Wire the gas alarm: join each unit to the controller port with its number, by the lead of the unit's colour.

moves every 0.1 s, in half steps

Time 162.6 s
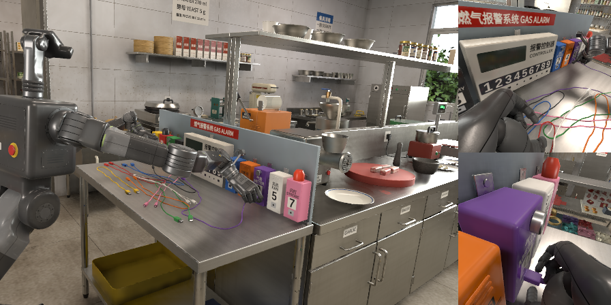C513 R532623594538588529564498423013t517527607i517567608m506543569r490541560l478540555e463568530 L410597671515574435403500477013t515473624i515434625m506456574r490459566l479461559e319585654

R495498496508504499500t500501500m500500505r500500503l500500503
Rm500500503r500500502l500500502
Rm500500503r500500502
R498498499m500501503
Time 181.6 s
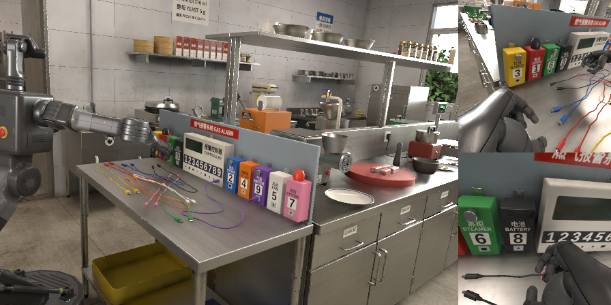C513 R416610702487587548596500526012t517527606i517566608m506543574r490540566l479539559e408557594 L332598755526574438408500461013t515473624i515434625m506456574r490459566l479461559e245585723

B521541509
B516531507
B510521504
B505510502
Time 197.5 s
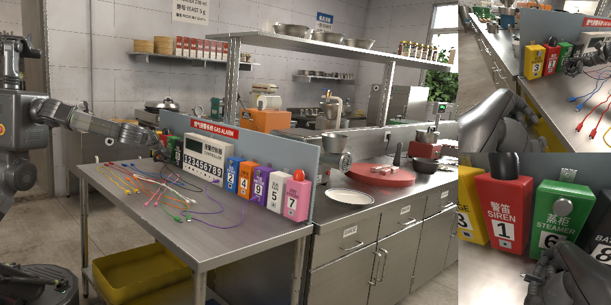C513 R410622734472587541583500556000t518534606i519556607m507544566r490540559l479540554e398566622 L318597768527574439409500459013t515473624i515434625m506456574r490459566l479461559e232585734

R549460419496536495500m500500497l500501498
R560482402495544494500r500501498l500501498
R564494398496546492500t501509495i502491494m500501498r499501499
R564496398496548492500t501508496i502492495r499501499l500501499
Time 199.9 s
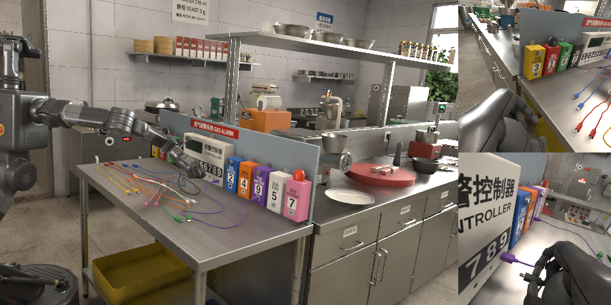C513 R473618642544589511562479424001t519534606i520556608m507545562r490543556l478542551e395549596 L318597768527574439409500459013t515473624i515434625m506456574r490459566l479461559e232585734

R513506510501502498500
R527516521502504497500
R538520529
R538516529502502497500
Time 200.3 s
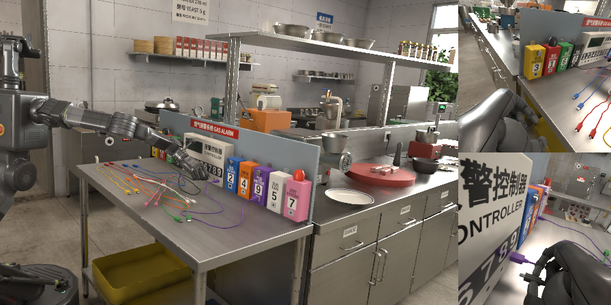C513 R479621646545589511560479423001t519534606i520556608m507545562r490543556l478542551e397554601 L318598768527574439409500459013t515473624i515434625m506456574r490459566l479461559e232585734

R533508526e506526538
R523502520
R514496511
hold
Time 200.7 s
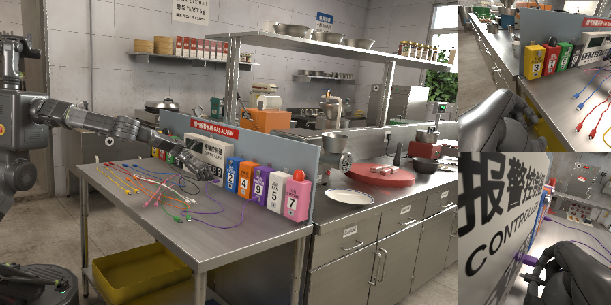C513 R483622650546588511560479422001t519534606i520556608m507545562r490543556l478542551e398558607 L318597768527574439409500459013t515473624i515434625m506456574r490459566l479461559e232585734

hold
R498498499t501511494i501490494
Rt501510495i501491495
R500498500
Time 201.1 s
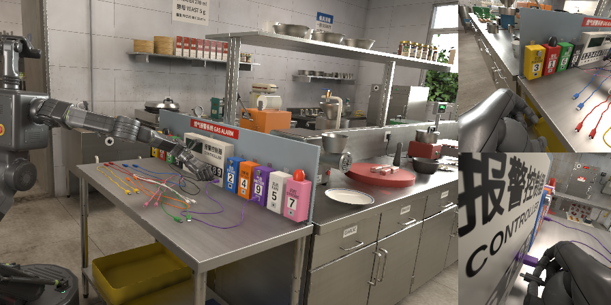C513 R483622650546588512560479422001t519534606i519556607m507545562r490543556l478542551e398559607 L318598768527574439409500459013t515473624i515434625m506456574r490459566l479461559e232585734

R502498501501500498500t500509496i501492496
R505498504502500497500
R505498506t501511494i502490494
R508498509t501513493i502489493
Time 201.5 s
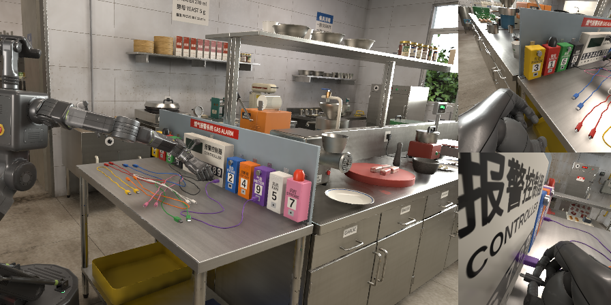C513 R484622650547587512559479422001t519534606i519556607m507545562r490543556l478542551e398559608 L318597768527574439409500459013t515473624i515434625m506456574r490459566l479461559e232585734

R511498509500500500500t501515492i503487492
Rt502517490i502485490
Rt504518489i500484489
R502500501t506519488
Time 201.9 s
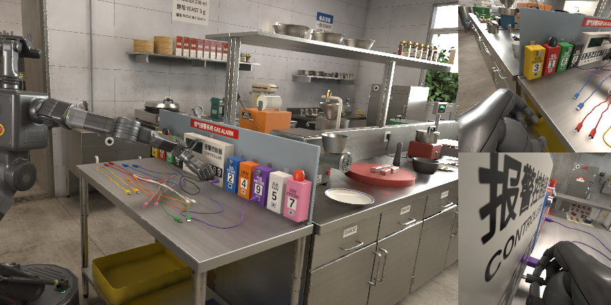C513 R485622652547587512559479422001t516535606i519555607m507545562r490543556l478542551e398560609 L318597768527574439409500459013t515473624i515434625m506456574r490459566l479461559e232585734

hold
Rt505519489
R501500498
R495500494
R485500486
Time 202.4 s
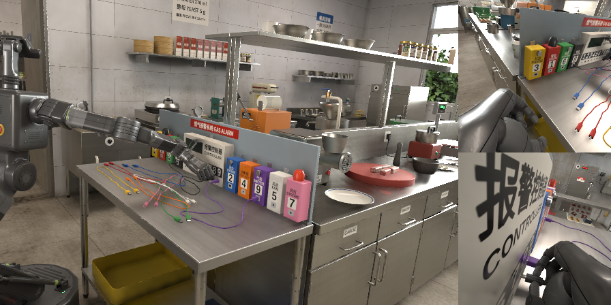C513 R484622651548587512559479422001t517535606i519556607m507545562r490543556l478542551e398560609 L318597768527574439409500459013t515473624i515434625m506456574r490459566l479461559e232585734

R476500479
R469494471500504503500
R460484467500508503500t504517490i503485491
R454474465499514504500t503513493i502489494r500500499
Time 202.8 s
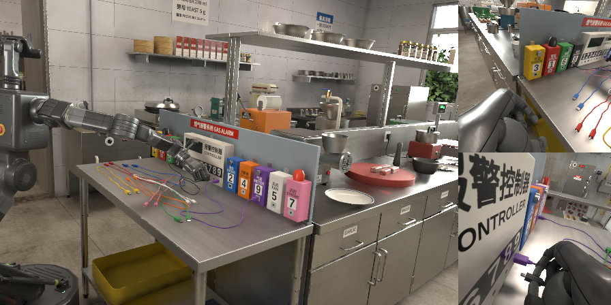C513 R480622647547588511557479421001t518535606i519556607m507545562r490543556l478542551e397556604 L318597768527574439409500459013t515473624i515434625m506456574r490459566l479461559e232585734

R456472469496516505500t502508496i501493496m500501499l500501499
R468476476496514505500t501510495i501490495
R481484485t502512494i502488493
Rt501508496i502492496
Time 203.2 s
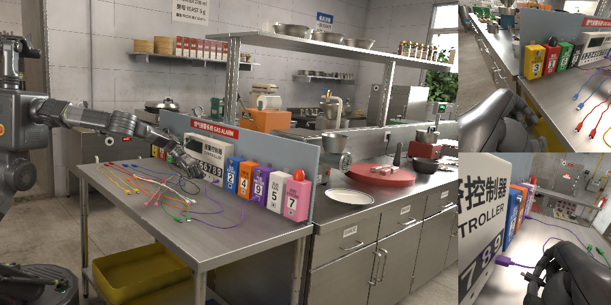C513 R473618642545589505551479416001t520534606i518556608m507546561r490543555l478543550e396553600 L318598768527574439409500459013t515473624i515434625m506456574r490459566l479461559e232585734

Rm500499501l500499501
Rr500500501
Ri501492495
hold
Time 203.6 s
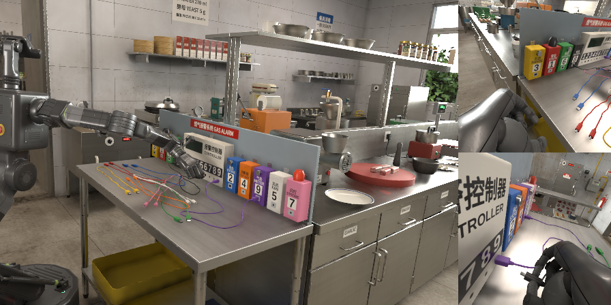C513 R473618642545589505551479416001t520534606i519556608m507545562r490543556l477542551e396553600 L318597768527574439409500459013t515473624i515434625m506456574r490459566l479461559e232585734

hold
hold
R505502504500494500500
R513506510499486502500
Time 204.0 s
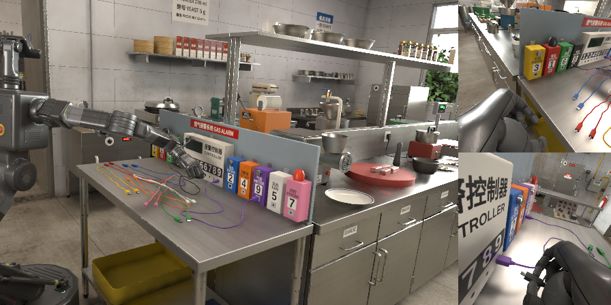C513 R474618642545589506553479418001t520534606i519556608m507545562r490543556l477542551e396553600 L318597768527574439409500459013t515473624i515434625m506456574r490459566l479461559e232585734

R522512517499478504500
R527516524499474504500
R530514526499476504500
R529510525499482502500
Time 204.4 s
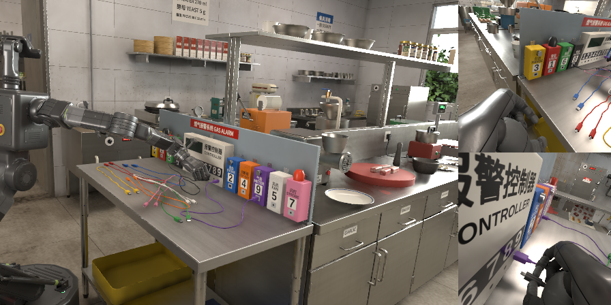C513 R479621647540591512565480427001t520534606i519556608m507545562r490543556l478542551e397554602 L318597768527574439409500459013t515473624i515434625m506456574r490459566l479461559e232585734

R527504521t500508496l501500500
R521502519
hold
R504496505
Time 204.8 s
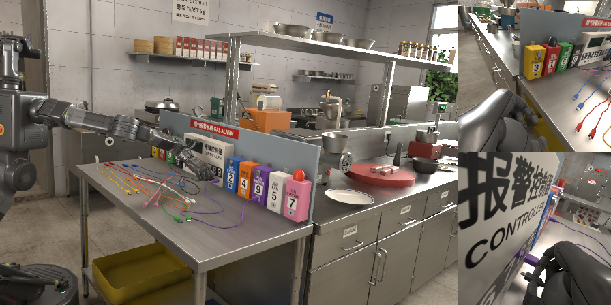C513 R483622650540591513567480428001t520534606i519556608m507545562r490543556l478542551e397557605 L318597768527574439409500459013t515473624i515434625m506456574r490459566l479461559e232585734

R502498501500498500500t500510495i502490494
Rt500512494i502488493
Rt501514492i503487491
R502500497t501517490i503484489
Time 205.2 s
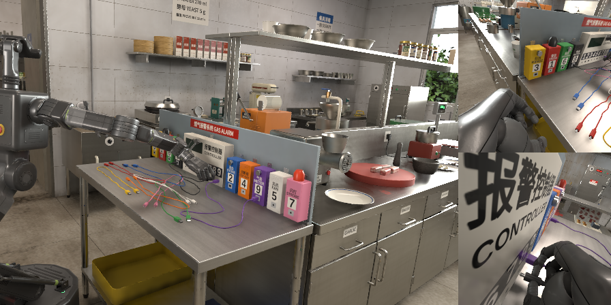C513 R483622651540591513567480429001t519534606i521556608m507545562r490543556l478542551e398558606 L318598768527574439409500459013t515473624i515434625m506456574r490459566l479461559e232585734

R504498498500498500500t501515492i501485490
R507498498500498500500t502517491i503485490
R507498500t502519489i504483488
R509500502
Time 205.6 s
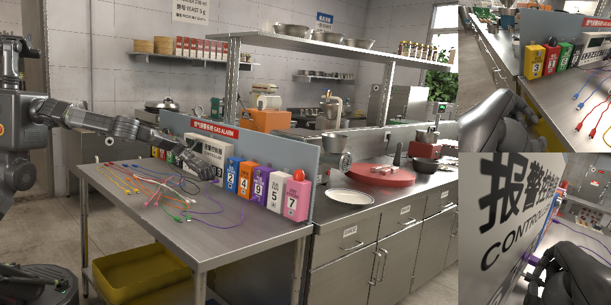C513 R484622651540591513568480430001t519534606i519555607m507545562r490543556l478542551e398558606 L318597768527574439409500459013t515473624i515434625m506456574r490459566l479461559e232585734

R509500502
R509500502
L500498500
hold
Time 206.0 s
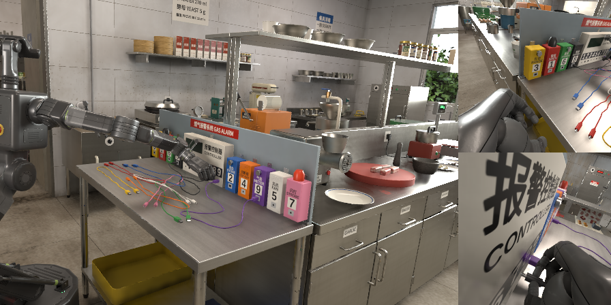C513 R484622651541590513568480430001t518535606i519555607m507545562r490543556l478542551e398559607 L318597768527574439409500459013t515473624i515434625m506456574r490459566l479461559e232585734

hold
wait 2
R499500492
R489500484
R480500477
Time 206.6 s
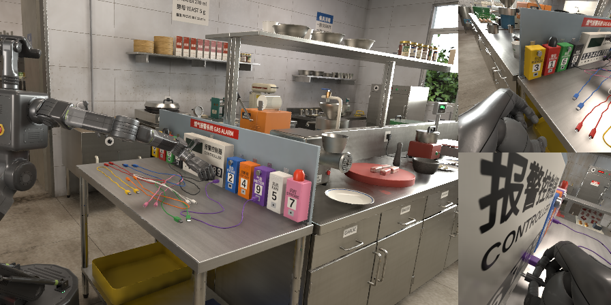C513 R484622651541590513568480430001t518534606i519555607m507545562r490543556l478542551e398558606 L318597768527574439409500459013t515473624i515434625m506456574r490459566l479461559e232585734

R472496471499504502500
R461484462498510503500
R455472463498514506500t502517491i503484490
R457470467498514506500t502514493i503487492
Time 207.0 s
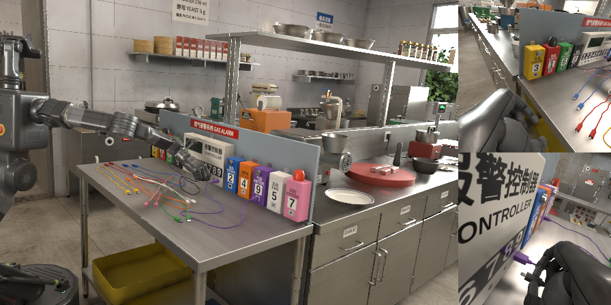C513 R479621646540591511566480428001t519535606i519556607m507545562r490543556l478542551e397553600 L318597768527574439409500459013t515473624i515434625m506456574r490459566l479461559e232585734

R467476474498512506500t502516491i503485490
R481486485498508503500t502518490i504484489
Rt501514493i503487492r500500499
R497496498t501509496i502491495m500501499l500501499
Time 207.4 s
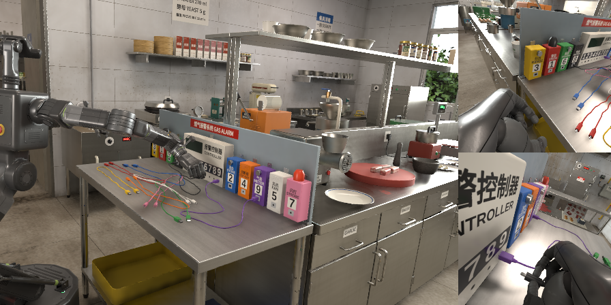C513 R474618642538592507561480423001t519535606i519556608m507545562r490543556l478542551e396551598 L318597768527574439409500459013t515473624i515434625m506456574r490459566l479461559e232585734

Rt501508496i502492495
hold
Rm500499501l500500501
R500498500
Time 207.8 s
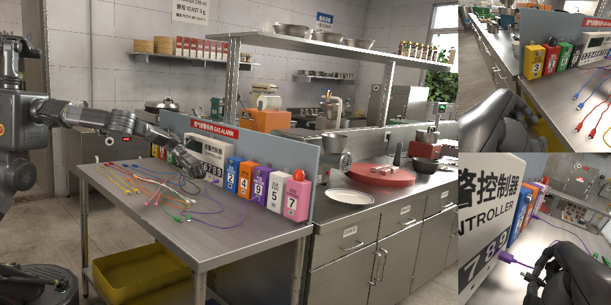C513 R474618642538592507561480423002t519534606i520556608m507546562r490543555l478543550e396551598 L318597768527574439409500459013t515473624i515434625m506456574r490459566l479461559e232585734

R511506511499496502500
R525516524499494502500
R533520533498494499500
R534516534498494499500
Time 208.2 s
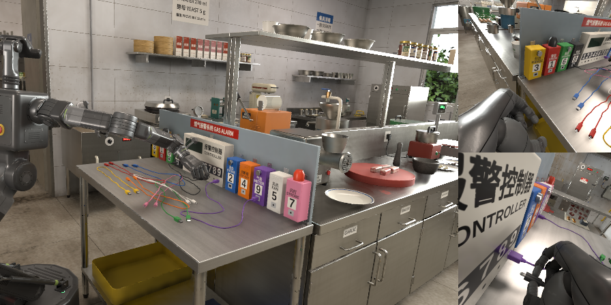C513 R478621645537593507563480425001t519534606i520556608m507545563r490543555l478542551e397555602 L318597768527574439409500459013t515473624i515434625m506456574r490459566l479461559e232585734

R531508529
R524502521
R514498511501500498500
hold
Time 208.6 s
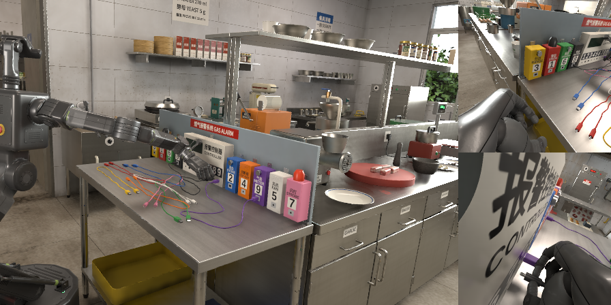C513 R483622650537593507565480426001t519534606i520556608m507545563r490543555l478542551e398559608 L318597768527574439409500459013t515473624i515434625m506456574r490459566l479461559e232585734

R501498498t500510495i501490494r500500501
Rt500509496
Rt501511494i502489493
Rt501513493i503488492
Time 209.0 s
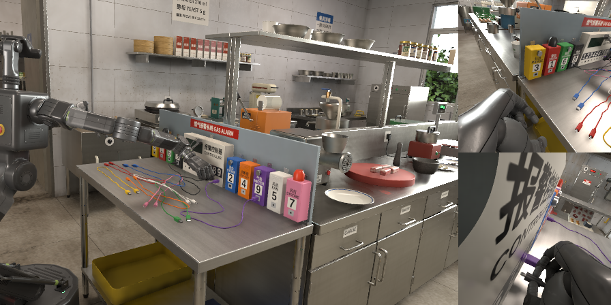C513 R483622650538592507564480426001t519534606i519556607m507545563r490543556l478542551e398560609 L318597768527574439409500459013t515473624i515434625m506456574r490459566l479461559e232585734

R500500497t501516491i503485490
R501500498502498497500t502518490i504484489
R503500500504496495500t502519489i504483488
R506500502
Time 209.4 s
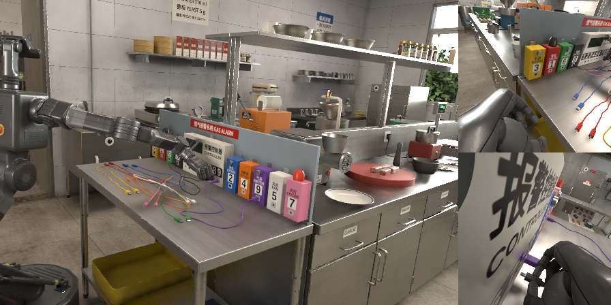C513 R483622650539592508565479427001t519534606i519555607m507545563r490543556l478542551e398559608 L318597768527574439409500459013t515473624i515434625m506456574r490459566l479461559e232585734

R508500503
R505502504
R502500501
R501498498
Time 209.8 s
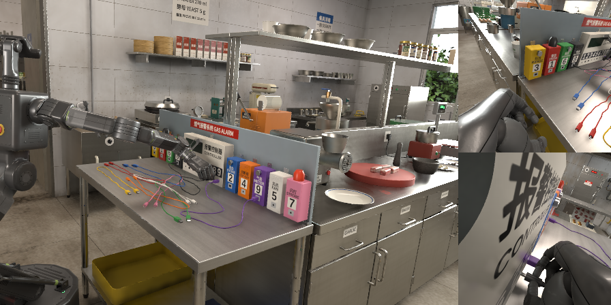C513 R484622651540591509565479427001t519534606i519555607m507545563r490543556l478542551e398560609 L318597768527574439409500459013t515473624i515434625m506456574r490459566l479461559e232585734

R502498497
R504498495
R504500495
R504502495
hold
R501504498
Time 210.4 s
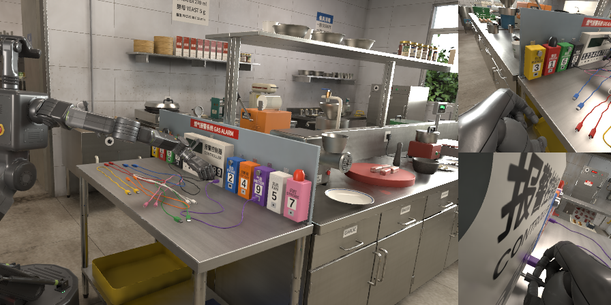C513 R484622651540591509565479427001t519534606i519555607m507545563r490543556l478542551e398560609 L318597768527574439409500459013t515473624i515434625m506456574r490459566l479461559e232585734

hold
R500502500
R502500501
R504500501
R507500500502502501500
hold
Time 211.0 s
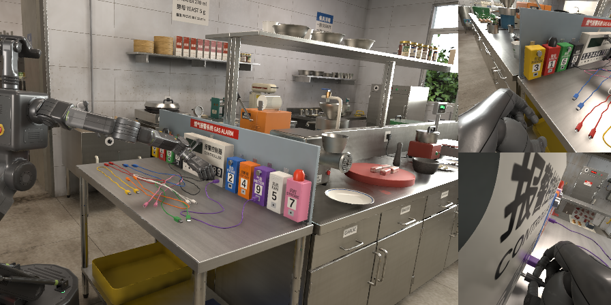C513 R484622651540591509565479427001t519534606i519555607m507545563r490543556l478542551e398560609 L318597768527574439409500459013t515473624i515434625m506456574r490459566l479461559e232585734

R506500499502500501500
hold
hold
hold
hold
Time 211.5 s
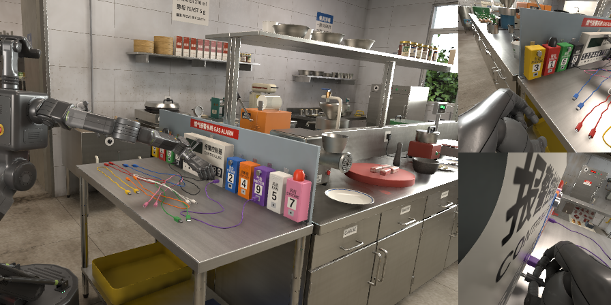C513 R484622651540591509565479427001t518534606i519555607m507545563r490543556l478542551e398560609 L318597768527574439409500459013t515473624i515434625m506456574r490459566l479461559e232585734

R496500495
R488500486
R477500477
R469496471
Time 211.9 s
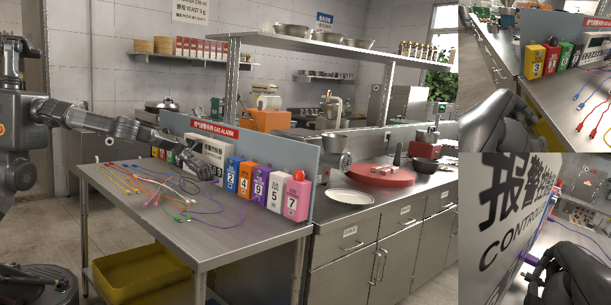C513 R483622650539591509565479427001t519535606i519555607m507545563r490543556l478542551e398559607 L318598768527574439409500459013t515473624i515434625m506456574r490459566l479461559e232585734

R461486465502504501500
R454476465t501514493i503486491r499500499
R457472467499506502500t501511495i502489494m500501499l501500499
R467476474t501513494i503488492
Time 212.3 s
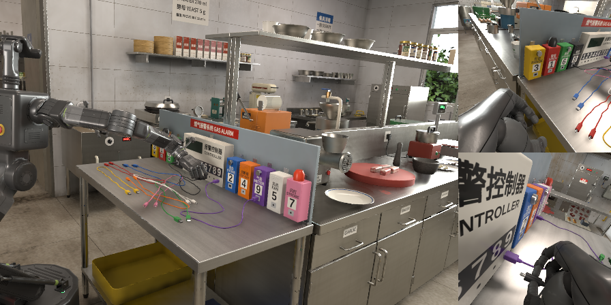C513 R475619643539592508563480425001t519534606i521556608m507545562r489543555l478542551e396552599 L318597768527574439409500459013t515473624i515434625m506456574r490459566l479461559e232585734

R481486485t501515492i502485490
Rt501511495i501489493
Rt501508496i502492495
R498496499
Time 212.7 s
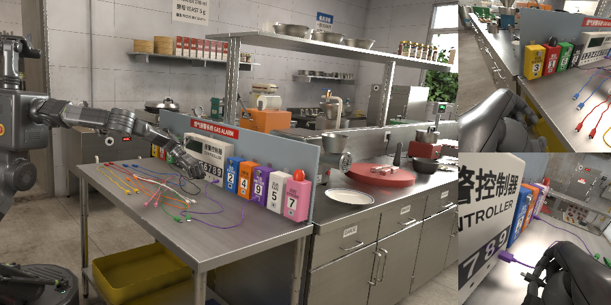C513 R473618641539592507562480425001t519534606i519556608m507546562r489543555l478542550e396550597 L318597768527574439409500459013t515473624i515434625m506456574r490459566l479461559e232585734

Rm500499501
hold
R499498502
R511506511499500502500
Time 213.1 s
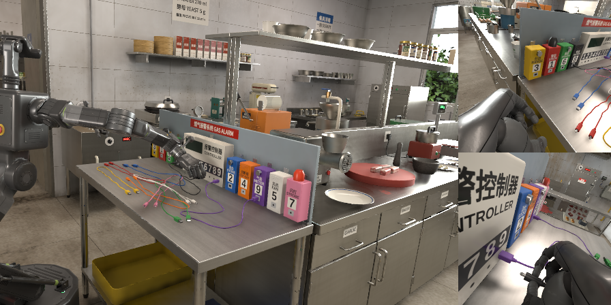C513 R473618641539592507562480425001t519534606i520556608m507545563r489543555l478542550e396550597 L318597768527574439409500459013t515473624i515434625m506456574r490459566l479461559e232585734

R523514523
R534516531498498503500
R537514534
R534508528
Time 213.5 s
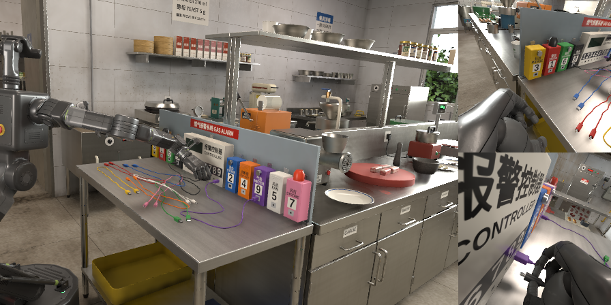C513 R480621648537593507563480425001t519534606i520556608m507545563r489543555l478542550e397557604 L318597768527574439409500459013t515473624i515434625m506456574r490459566l479461559e232585734

R524504521500500500500e505520536
R513498510l500499501
hold
Rt500509496i501491494
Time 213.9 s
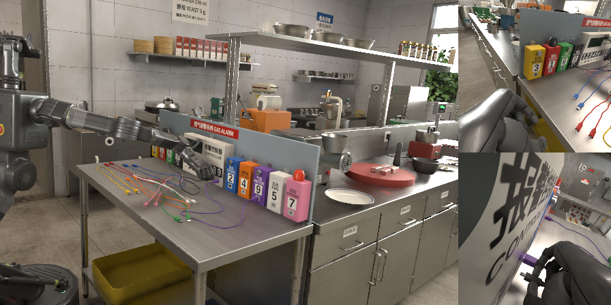C513 R483622650537593506563480425001t519534606i520556608m507545563r489543555l478542551e398559609 L318597768527574439409500459013t515473624i515434625m506456574r490459566l479461559e232585734

R498498499t500508496
Ri501491495
R499498502
R504500505501502498500
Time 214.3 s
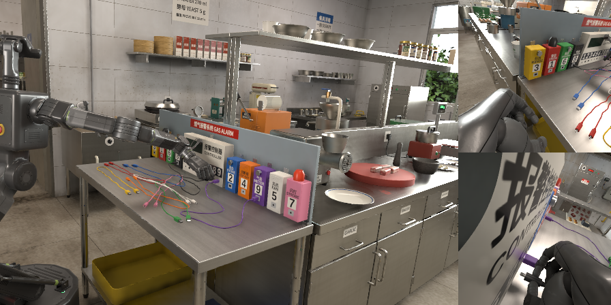C513 R483622650537593506563480425001t519534606i519556608m507545563r489543555l477542551e398559609 L318597768527574439409500459013t515473624i515434625m506456574r490459566l479461559e232585734

R507500508t501509495i501491494
R508500506t501511494i502489493
R506500505t501513493i503487492
R502500504t501515492i503486491
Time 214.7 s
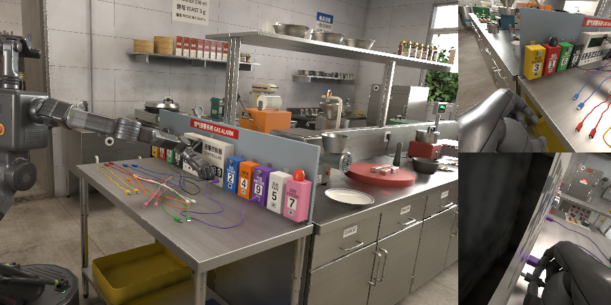C513 R484622651538592506562480425001t519534606i519555607m507545563r489543555l477542551e398561611 L318597768527574439409500459013t515473624i515434625m506456574r490459566l479461559e232585734

R499498502t502517491i504485490
R500496500t502519489i504483488
R501494498
R504496495
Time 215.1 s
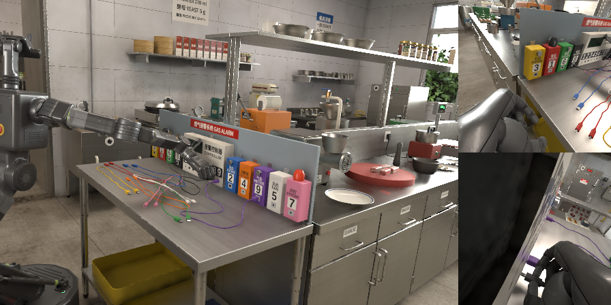C513 R484622651538592506562480425001t519534606i519555607m507545563r489543555l477542551e398561611 L318597768527574439409500459013t515473624i515434625m506456574r490459566l479461559e232585734

R504498495
R504502495
R502504497
R500504500
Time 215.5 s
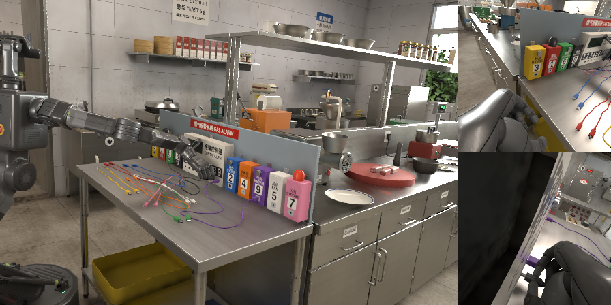C513 R484622651538592506562479425001t519534606i519555607m507545563r489543555l477542551e398561612 L318597768527574439409500459013t515473624i515434625m506456574r490459566l479461559e232585734

R499504502
R498502503
R499500502
R503500502502502501500
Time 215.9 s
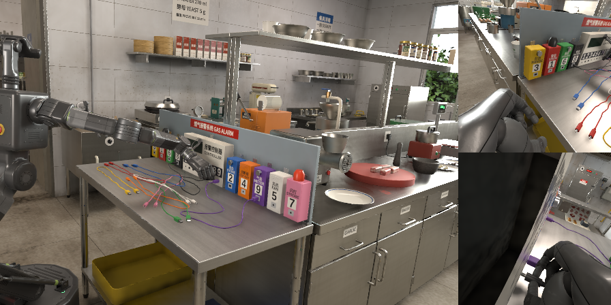C513 R484622651538592506562479424001t519534606i519555607m507545563r489543555l477542551e398561612 L318597768527574439409500459013t515473624i515434625m506456574r490459566l479461559e232585734

R504500501
R504500501
hold
hold
R504500501504496498500t503523486i505479484
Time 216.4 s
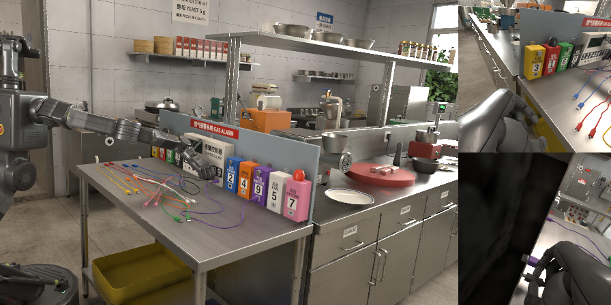C513 R484622651538592505561479424001t518534606i519555607m507545563r489543555l477542551e398561613 L318597768527574439409500459013t515473624i515434625m506456574r490459566l479461559e232585734

R504502501506494495500t503524485i505479483
Rt503524484i505478482
R506502502504498498500t504524484
R509502505503502500500
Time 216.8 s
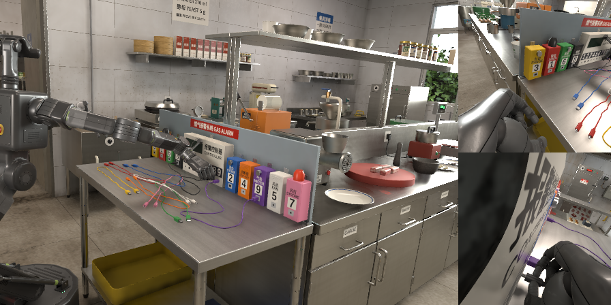C513 R485622651540591508562479424001t518534606i519555608m507545563r489543555l477542551e398561611 L318597768527574439409500459013t515473624i515434625m506456574r490459566l479461559e232585734

R511502509503506500500
R514502511503508500500
R514502511503508500500
R514502511504506501500
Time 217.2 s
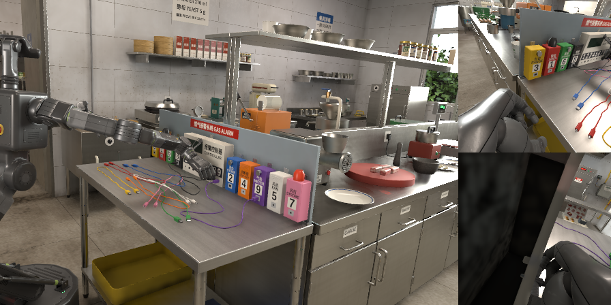C513 R486622652542591506558479422001t518535606i519555608m507545563r489543555l477542551e398563614 L318597768527574439409500459013t515473624i515434625m506456574r490459566l479461559e232585734

R515502514504506501500t503524483
R515502514504506501500
R516502515503506500500
R517502513503504500500
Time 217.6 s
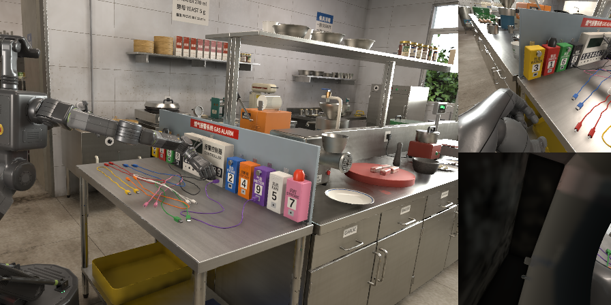C513 R486622653542590505554479418000t515535606i519556608m507545563r489543555l477542551e398564618 L318597768527574439409500459013t515473624i515434625m506456574r490459566l479461559e232585734

R514502511503500500500
R508502503503486502500
R502502497501476506500
R501502496
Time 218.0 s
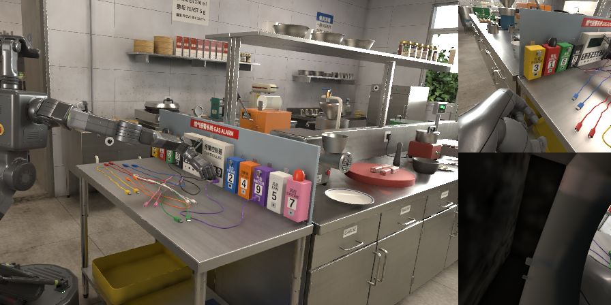C513 R487622653542590507558479421000t514535606i519556608m507545563r489543555l477542551e398563615 L318597768527574439409500459013t515473624i515434625m506456574r490459566l479461559e232585734

R501504498499490504500
hold
hold
R502502501503496502500t503513493i503487492
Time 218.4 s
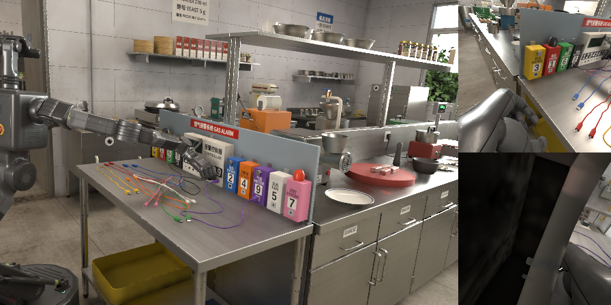C513 R487622653541591507560478423000t515535606i519556608m507545563r489543555l477542551e398563614 L318597768527574439409500459013t515473624i515434625m506456574r490459566l479461559e232585734

R502500501t499500500i500501500
R500498500t500499500
Rt500498500i500502500
Rt501498499i500502500
